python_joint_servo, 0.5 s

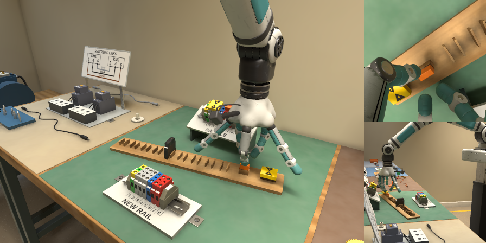R joints 25 63 68 0 48 -13, 661 -278 911, 0 0 -100, 98 -20 0, 28, tips 0 -22 147, 111 -36 131, 13 17 147, -13 18 147, -109 -35 133. Torso joints 812. Camera 144 -244 1220, 89 21 -41, 23 -97 -1
arm.servo_j([0.432, 1.103, 1.195, -0.004, 0.843, -0.233])
arm.gripper.move(0.028)
arm.move_thumb(0.000, -0.022, 0.147)
arm.move_index(0.111, -0.036, 0.131)
arm.move_middle(0.013, 0.017, 0.147)
arm.move_ring(-0.013, 0.018, 0.147)
arm.move_little(-0.109, -0.035, 0.133)
torso.move(0.812)

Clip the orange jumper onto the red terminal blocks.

arm.servo_j([0.430, 1.141, 1.179, -0.004, 0.821, -0.230])
arm.gripper.move(0.023)
arm.move_thumb(0.000, -0.020, 0.146)
arm.move_index(0.113, -0.036, 0.129)
arm.move_middle(0.012, 0.015, 0.147)
arm.move_ring(-0.012, 0.017, 0.147)
arm.move_little(-0.113, -0.036, 0.129)
